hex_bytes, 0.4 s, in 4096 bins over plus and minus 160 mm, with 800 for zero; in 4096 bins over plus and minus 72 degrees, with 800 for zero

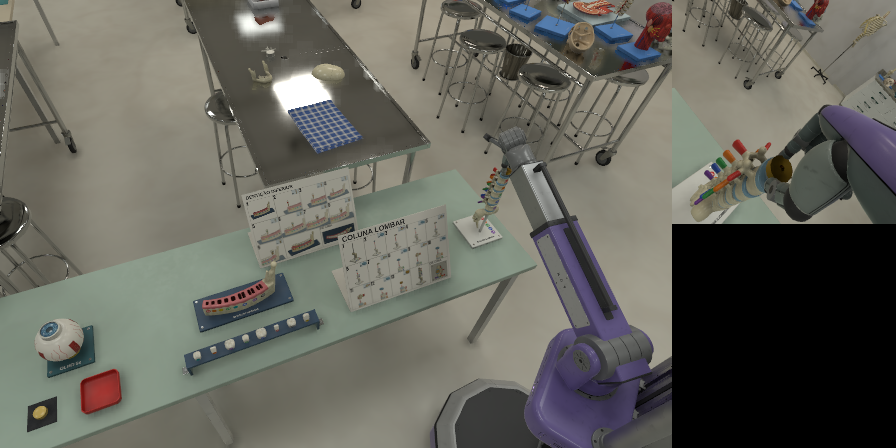R 642 1028 1136, -1 100 1, 77 0 64, 5, tips 16 29 121, 15 67 123, 7 32 76, -8 29 69, -16 30 59. Base. Camera 1390, 2 76 65, 100 -3 0

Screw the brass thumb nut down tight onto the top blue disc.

8048068007FF802AC0FFF7DE6F686F7CA93C8638018058138027FF8137FB8017FD800800800
